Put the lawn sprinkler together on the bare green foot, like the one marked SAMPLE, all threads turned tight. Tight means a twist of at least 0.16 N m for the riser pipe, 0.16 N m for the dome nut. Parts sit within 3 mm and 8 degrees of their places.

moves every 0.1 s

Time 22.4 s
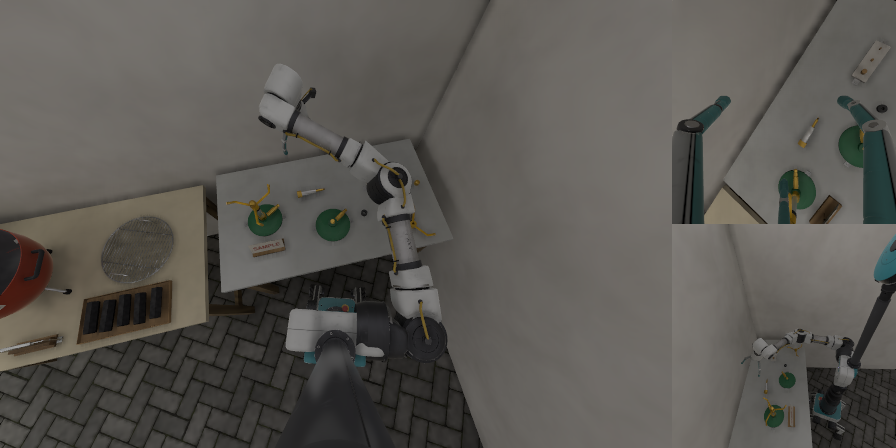C569 R470671408504594534524532409175t500404700i583548700m417548700e535636328

hold
R498507496500500501500t500503500i497498500m503498500
R498516493500499503500t500509500i492496500m508496500
R498527489500499505500t500512500i490494500m510494500
R499533488500499507500t500511500i490494500m510494500
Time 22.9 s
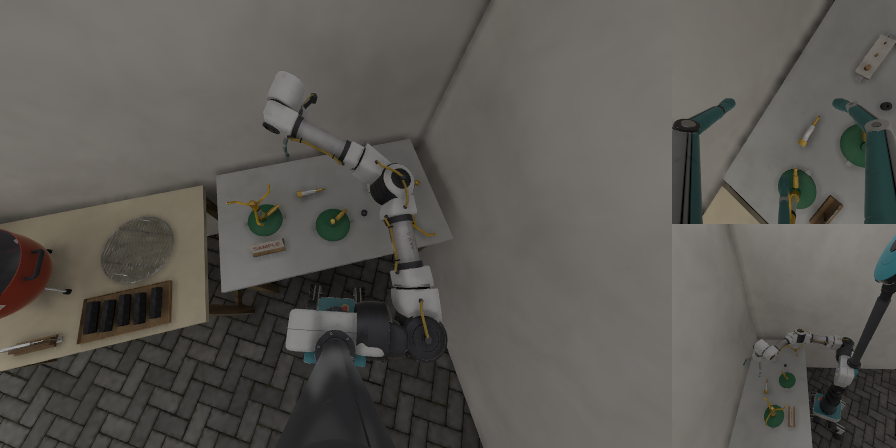C569 R470676406501594535524533409160t500414700i575543700m425543700e539640330

R498538486500499508500t500511500i490494500m510494500
R498539486499499508500t500511500i491495500m509495500
R497540485499498508500t500511500i490495500m510495500
R497539486499498507500t500511500i490494500m510494500
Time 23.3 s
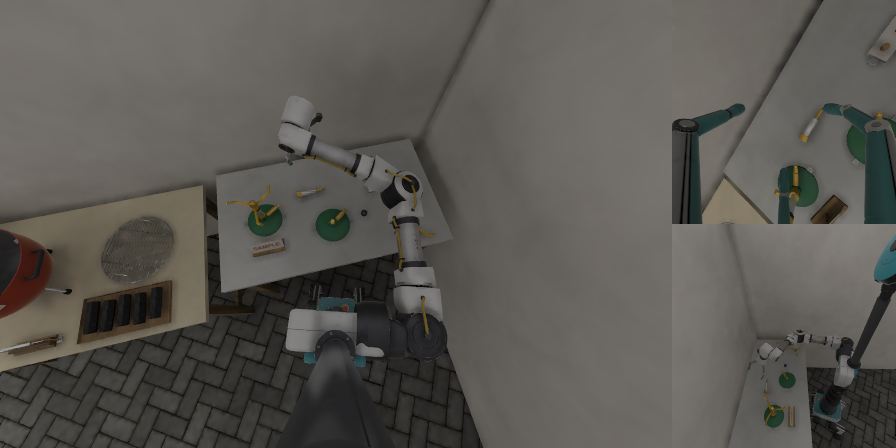C569 R468690402491593534522536409130t500429700i562536700m438536700e549652331

R497540486500499506500t500511500i490494500m510494500
R497539486500499505500t500511500i490494500m510494500
R497540487499499503500t500511500i490494500m510494500
R497539487498499502500t500511500i490494500m510494500
